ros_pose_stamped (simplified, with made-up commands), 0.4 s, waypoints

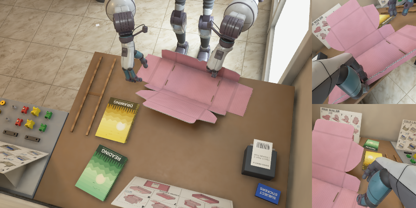R 767 -88 903, -6 39 -92, 97 -17 -14, 53, tips 22 22 153, 30 95 154, 6 95 154. L 642 238 850, -16 1 -99, -97 17 16, 0, tips 23 -41 152, 31 -59 152, 6 -60 151. Base. Camera 1433 286 2087, -39 -20 -90, -28 96 -8
right_pose: {position: {x: 0.7666, y: -0.0875, z: 0.9034}, orientation: {x: -0.759, y: -0.619, z: -0.100, w: 0.174}}
right_gripper: {position: 0.0532}
right_thumb: {thumb_x: 0.0216, thumb_y: 0.0216, thumb_z: 0.1531}
right_index: {index_x: 0.0296, index_y: 0.0953, index_z: 0.1544}
right_middle: {middle_x: 0.0061, middle_y: 0.0952, middle_z: 0.1544}
left_pose: {position: {x: 0.6418, y: 0.2381, z: 0.8503}, orientation: {x: 0.644, y: -0.761, z: -0.055, w: 0.060}}
left_gripper: {position: 0.0000}
left_thumb: {thumb_x: 0.0225, thumb_y: -0.0410, thumb_z: 0.1523}
left_index: {index_x: 0.0311, index_y: -0.0590, index_z: 0.1521}
left_middle: {middle_x: 0.0063, middle_y: -0.0601, middle_z: 0.1510}
base: {forward: 0.0000, left: 0.0000, turn_left: 0.000}

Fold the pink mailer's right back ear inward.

right_pose: {position: {x: 0.7841, y: -0.0669, z: 0.8428}, orientation: {x: -0.781, y: -0.591, z: -0.106, w: 0.171}}
right_gripper: {position: 0.0416}
right_thumb: {thumb_x: 0.0216, thumb_y: 0.0260, thumb_z: 0.1531}
right_index: {index_x: 0.0296, index_y: 0.0887, index_z: 0.1544}
right_middle: {middle_x: 0.0060, middle_y: 0.0888, middle_z: 0.1544}
left_pose: {position: {x: 0.6439, y: 0.2357, z: 0.8382}, orientation: {x: 0.605, y: -0.785, z: -0.093, w: 0.095}}
left_thumb: {thumb_x: 0.0243, thumb_y: -0.0642, thumb_z: 0.1442}
left_index: {index_x: 0.0292, index_y: -0.0480, index_z: 0.1469}
left_middle: {middle_x: 0.0060, middle_y: -0.0591, middle_z: 0.1505}
base: {forward: 0.0001, left: 0.0000, turn_left: 0.000}
